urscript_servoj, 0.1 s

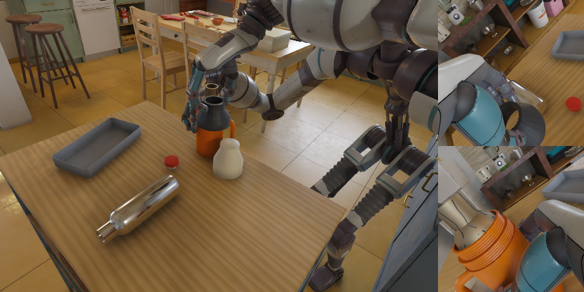R joints 34 35 9 128 77 -63 49, 611 -192 113, 3 92 -40, 100 -4 0, 88, tips 21 7 154, 29 118 157, 6 112 155. L joints 151 28 -100 114 78 -85 91, 674 -34 279, 0 2 -100, -100 -8 0, 43, tips 22 -26 153, 34 -88 155, 9 -91 155. Torso joints 378. Base. Camera 922 501 581, -36 -72 -60, -91 41 5
servoj([0.5877, 0.6089, 0.1641, 2.2390, 1.3443, -1.1044, 0.8570]) # right
rq_move(67) # right
set_thumb([0.021, 0.007, 0.154]) # right
set_index([0.029, 0.118, 0.157]) # right
set_middle([0.006, 0.112, 0.155]) # right
servoj([2.6346, 0.4903, -1.7398, 1.9932, 1.3690, -1.4750, 1.5832]) # left
rq_move(163) # left
set_thumb([0.022, -0.026, 0.153]) # left
set_index([0.034, -0.088, 0.155]) # left
set_middle([0.009, -0.091, 0.155]) # left
set_torso([0.378])
set_base([0.000, 0.000, 0.0000])

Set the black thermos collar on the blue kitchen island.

servoj([0.5873, 0.6096, 0.1627, 2.2388, 1.3433, -1.1050, 0.8558]) # right
rq_move(100) # right
set_thumb([0.023, 0.045, 0.149]) # right
set_index([0.030, 0.107, 0.159]) # right
set_middle([0.006, 0.098, 0.154]) # right
servoj([2.5459, 0.6266, -1.7622, 2.0482, 1.2836, -1.2801, 1.3239]) # left
rq_move(194) # left
set_thumb([0.025, -0.062, 0.142]) # left
set_index([0.032, -0.070, 0.150]) # left
set_middle([0.008, -0.071, 0.148]) # left
set_torso([0.379])
set_base([0.000, 0.000, 0.0001])
